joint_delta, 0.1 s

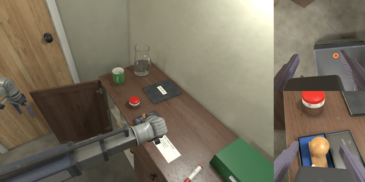R joints 52 78 90 45 -83 -83, 552 -536 852, 63 34 -70, 47 -88 0, 80. L joints 0 3 8 0 -90 0, 460 169 781, 0 0 -100, 0 -100 0, 80. Torso joints 530. Camera 18 -635 1567, 70 19 -69, 26 -97 0

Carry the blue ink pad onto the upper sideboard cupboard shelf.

R502514514500429431500
